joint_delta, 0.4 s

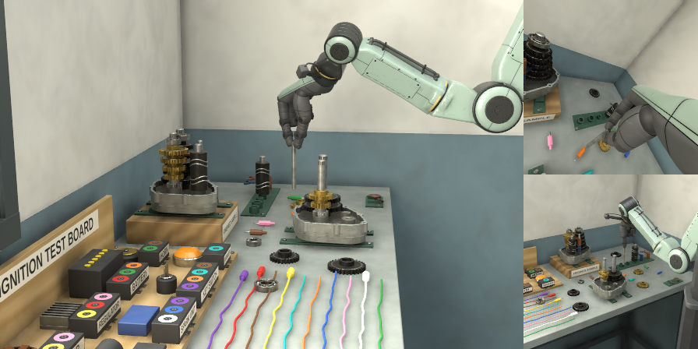R joints -49 16 103 -30 -90 43, 527 371 186, 7 1 -100, 100 -3 7, 0, tips 19 43 149, 22 66 150, 8 54 76, -14 52 68. Torso joints 788. Base. Camera -765 1435 457, 78 -59 -21, -60 -80 0

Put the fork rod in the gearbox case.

R383459596430378574500t504520493i503481493m500500500r500500500 B500500500
